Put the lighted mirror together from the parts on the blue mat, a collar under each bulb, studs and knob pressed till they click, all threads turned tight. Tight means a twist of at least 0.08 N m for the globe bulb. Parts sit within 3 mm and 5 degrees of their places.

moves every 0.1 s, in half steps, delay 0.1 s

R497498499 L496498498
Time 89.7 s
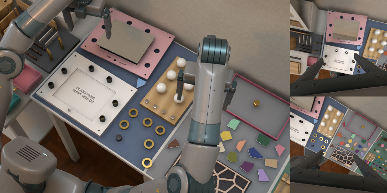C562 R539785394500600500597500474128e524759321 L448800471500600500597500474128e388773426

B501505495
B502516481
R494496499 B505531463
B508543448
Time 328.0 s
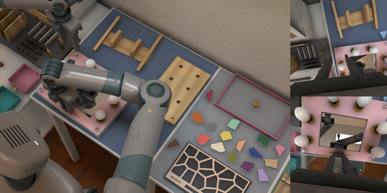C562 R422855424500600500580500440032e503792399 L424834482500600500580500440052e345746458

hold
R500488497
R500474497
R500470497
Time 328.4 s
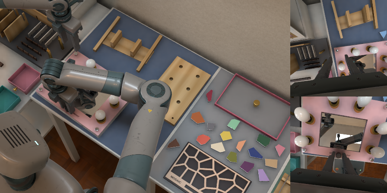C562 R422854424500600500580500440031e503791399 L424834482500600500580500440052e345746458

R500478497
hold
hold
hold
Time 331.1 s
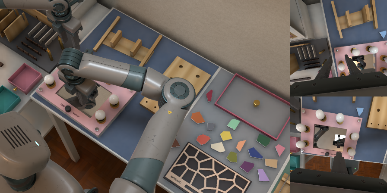C562 R442835421500600501580501440000e522779393 L424834482500600500580500440052e345746458

R616454481500500500540e593472438
R614454481500500500530e587476436
R607456483e577480438
R586466485e559486449
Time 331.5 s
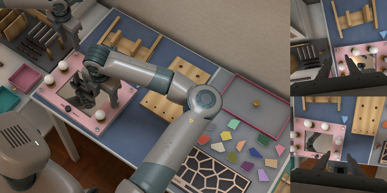C562 R466826418499600501580501441071e543770379 L424834482500600500580500440052e345746458

R559476488
R531486493
hold
hold
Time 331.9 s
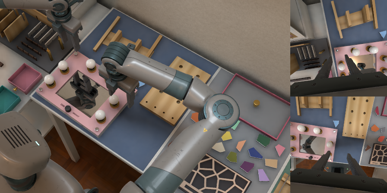C562 R475822416499600501580501441071e548769374 L424834482500600500580500440052e344746458

hold
R503500497
hold
hold
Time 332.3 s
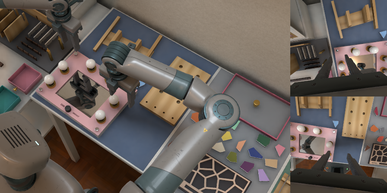C562 R476822416500600500580500441071e548769374 L424834482500600500580500440052e344746458

R500498497
hold
hold
hold
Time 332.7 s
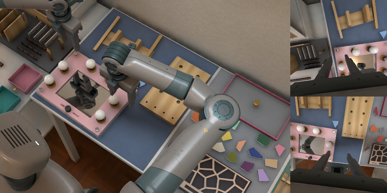C562 R476822416500600500580500440071e548769374 L424834482500600500580500440052e345746458

hold
hold
hold
hold
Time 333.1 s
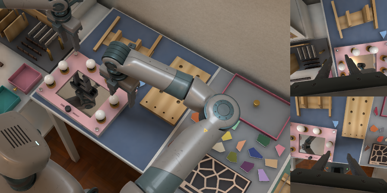C562 R476822416500600500580500440071e548769374 L424834482500600500580500440052e345746458

done
